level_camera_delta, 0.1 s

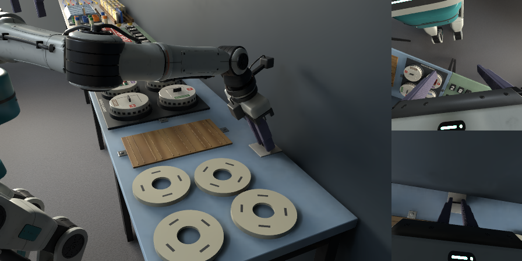R 169 470 735, 39 91 17, 40 0 -92, 27. L -525 198 1094, 0 100 0, -81 0 59, 128. Base. Camera 483, -1 51 86, 100 2 0

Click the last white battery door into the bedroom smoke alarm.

R497489504500500500474 B500500500
